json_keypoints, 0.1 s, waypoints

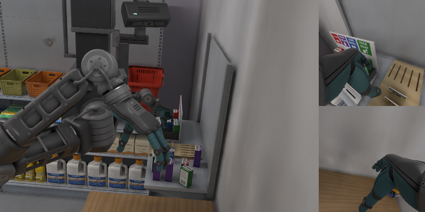R 174 -491 564, 1 0 -100, 87 -49 1, 96, tips 15 -12 123, 21 106 124, 4 106 125, -13 107 122. L 353 550 144, 29 -28 -92, -69 -72 0, 39, tips 15 -10 125, 15 -84 125, 6 -43 74, -10 -40 66. Base. Camera 152 -1132 953, 8 92 -38, 100 -6 7
{"right": {"points": [173.2, -490.4, 684.1, 123.8, -462.1, 563.7, 224.6, -519.5, 564.6], "thumb": [14.9, -12.0, 123.1], "index": [21.1, 105.6, 124.2], "middle": [3.9, 106.3, 125.3], "ring": [-12.5, 106.7, 121.6]}, "left": {"points": [318.8, 583.6, 253.6, 333.1, 529.1, 143.7, 373.6, 571.7, 143.6], "thumb": [15.1, -9.7, 124.6], "index": [14.9, -83.6, 125.4], "middle": [6.3, -43.4, 73.9], "ring": [-9.7, -39.9, 65.9]}, "base": [0.0, 0.0, 0.000]}

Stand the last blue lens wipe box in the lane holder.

{"right": {"points": [173.3, -490.4, 683.6, 123.8, -462.1, 563.1, 224.6, -519.5, 564.1]}, "left": {"points": [331.7, 535.6, 249.8, 325.4, 483.7, 137.9, 377.7, 511.3, 137.7], "thumb": [15.0, -9.4, 124.5], "index": [14.9, -83.4, 125.4], "middle": [6.4, -43.8, 73.6], "ring": [-9.7, -39.9, 65.3]}, "base": [-0.1, -0.1, 0.000]}
